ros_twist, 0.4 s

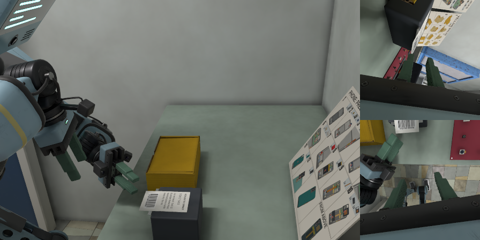R 386 -235 209, 21 9 -97, 0 -100 -10, 58. L 490 -169 103, 64 -75 -17, 22 -4 98, 26. Base. Camera 595 -864 577, 3 91 -41, 100 -6 -6

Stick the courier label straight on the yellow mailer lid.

right_twist: {linear: {x: 0.000, y: 0.000, z: 0.000}, angular: {x: 0.00, y: 0.00, z: 0.00}}
right_gripper: {position: 0.058}
left_twist: {linear: {x: 0.004, y: -0.011, z: -0.046}, angular: {x: -0.02, y: -0.14, z: 0.00}}
left_gripper: {position: 0.026}
cmd_vel: {linear: {x: 0.000, y: 0.000}, angular: {z: 0.000}}
